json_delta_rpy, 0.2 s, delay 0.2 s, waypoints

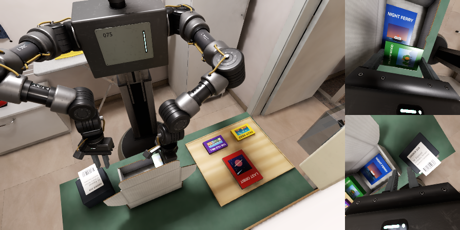R 513 -192 1031, 32 -6 -94, -28 -96 -3, 25. L 541 35 983, 2 -21 -98, -99 -12 1, 91. Base. Camera 896 -3 1755, -59 15 -79, 26 96 -2

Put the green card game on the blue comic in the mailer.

{"right": {"position": {"x": -0.3, "y": 0.8, "z": -0.1}}, "left": {"position": {"x": 11.6, "y": -34.3, "z": -88.6}, "rotation": {"roll": -0.2, "pitch": -0.3, "yaw": 0.0}, "grip": 0.80}, "base": {"forward": -0.1, "left": 0.0, "turn_left": 0.0}}
